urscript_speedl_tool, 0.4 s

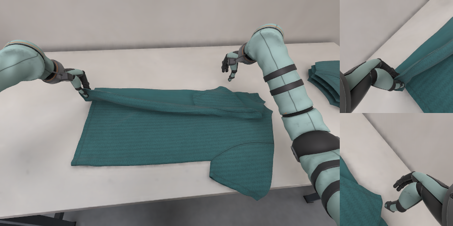R 227 387 503, 0 100 1, -15 0 99, 40, tips 12 13 104, 18 65 105, 3 65 105. L -278 401 405, 17 98 -9, -9 -8 -99, 0, tips 13 -30 106, 19 -42 105, 4 -39 105. Base. Head -5 38. Camera 1271, 2 78 62, 100 -2 0

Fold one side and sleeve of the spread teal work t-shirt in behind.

speedl(in_tool([0.006, 0.015, 0.087, 0.02, 0.02, 0.02]), a=5) # right
rq_move(129) # right
set_thumb([0.000, 0.000, 0.000]) # right
set_index([0.000, 0.000, 0.000]) # right
set_middle([0.000, 0.000, 0.000]) # right
speedl(in_tool([0.000, 0.000, 0.000, 0.00, 0.00, 0.00]), a=5) # left
rq_move(255) # left
set_thumb([0.000, 0.000, 0.000]) # left
set_index([0.000, 0.000, 0.000]) # left
set_middle([0.000, 0.000, 0.000]) # left
set_base([0.000, 0.000, 0.000])
set_head([0.00, 0.00])
